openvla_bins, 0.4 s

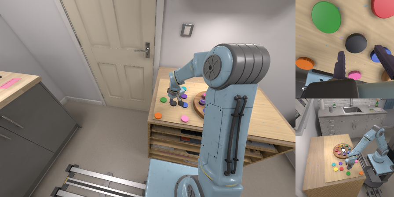R 159 22 713, 1 69 73, 87 -36 33, 57. Base. Camera 583, 0 -69 -73

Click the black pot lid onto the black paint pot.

127 134 137 128 128 128 200 128 128 128
